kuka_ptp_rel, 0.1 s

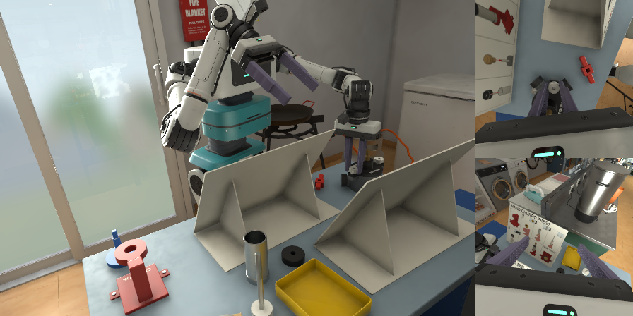R joints 65 37 -18 126 -129 115 37, 516 -237 414, 78 11 -62, 14 -99 0, 128. L joints 72 16 -74 78 -109 97 -27, 515 69 92, 0 0 -100, -100 -9 0, 27. Torso joints 385. Base. Camera 936 -824 574, -68 61 -41, 69 72 -8

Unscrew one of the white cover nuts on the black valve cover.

L: PTP_REL {A1 -0.48, A2 -0.13, A3 0.74, A4 0.01, A5 -0.64, A6 0.45, A7 9.41}
L: GRIP(17.7)
